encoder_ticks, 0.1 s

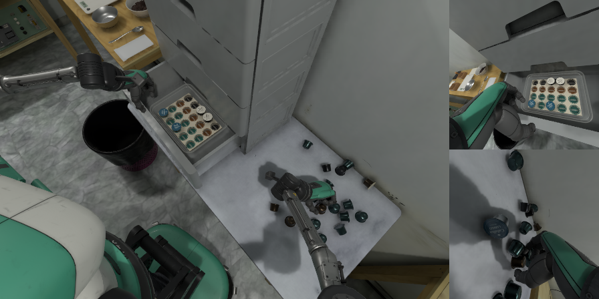R joints 86 43 -110 88 31 -81 67, 562 -333 24, -15 -59 -79, 97 -25 1, 22, tips 15 21 124, 15 73 125, 6 44 74, -10 40 66, -22 39 59. L joints 93 80 -79 128 66 -81 73, 456 277 233, -7 -13 -99, -92 -37 11, 32, tips 15 -14 124, 15 -79 126, 6 -43 74, -10 -40 66, -22 -39 59. Torso joints 234. Base. Camera 235 -205 850, 33 28 -90, 60 -80 -3
3026,2538,798,3051,2400,1122,2815,22,15,21,124,15,73,125,6,44,74,-10,40,66,-22,39,59,3111,2955,1151,3508,2803,1126,2881,32,15,-14,124,15,-79,126,6,-43,74,-10,-40,66,-22,-39,59,234,0,0,2048

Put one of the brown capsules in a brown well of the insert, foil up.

3024,2540,797,3051,2397,1126,2817,11,15,29,124,15,65,125,6,44,74,-11,40,66,-21,38,59,3110,2938,1160,3486,2855,1118,2917,32,15,-14,125,15,-79,126,6,-43,74,-10,-40,66,-21,-39,59,234,0,0,2048
